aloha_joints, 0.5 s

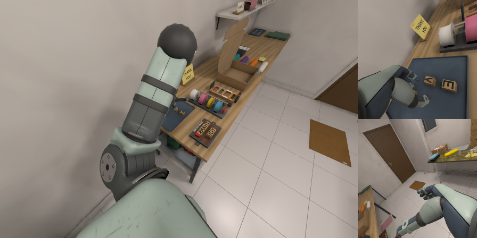R joints 158 69 68 141 73 14 68, 460 -227 385, 68 65 -33, 61 -76 -24, 81, tips 13 -10 103, 18 89 104, 3 90 105, -11 90 102. L joints 134 12 -36 118 -4 18 40, 424 486 74, 15 -8 -99, -42 -91 1, 25, tips 13 -13 104, 13 -66 105, 5 -36 62, -8 -34 55. Torso joints 695. Base. Head 49 51. Camera 102 57 622, 40 47 -78, 76 -65 0
[2.336, 0.203, -0.624, 2.067, -0.063, 0.316, 0.707, 0.32, 0.013, -0.013, 0.104, 0.013, -0.066, 0.105, 0.005, -0.036, 0.062, -0.008, -0.034, 0.055, 2.752, 1.199, 1.194, 2.469, 1.274, 0.239, 1.186, 1.00, 0.013, -0.010, 0.103, 0.018, 0.089, 0.104, 0.003, 0.090, 0.105, -0.011, 0.090, 0.102, 0.695, 0.000, 0.000, 0.000, 0.864, 0.898]

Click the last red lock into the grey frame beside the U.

[2.219, 0.199, -0.545, 1.802, 0.260, -0.119, 1.306, 0.32, 0.013, -0.013, 0.104, 0.013, -0.066, 0.105, 0.005, -0.037, 0.061, -0.008, -0.034, 0.055, 2.753, 1.199, 1.195, 2.470, 1.274, 0.239, 1.187, 1.00, 0.013, -0.010, 0.103, 0.018, 0.089, 0.104, 0.003, 0.090, 0.105, -0.011, 0.090, 0.102, 0.695, 0.000, 0.000, 0.000, 0.863, 0.898]
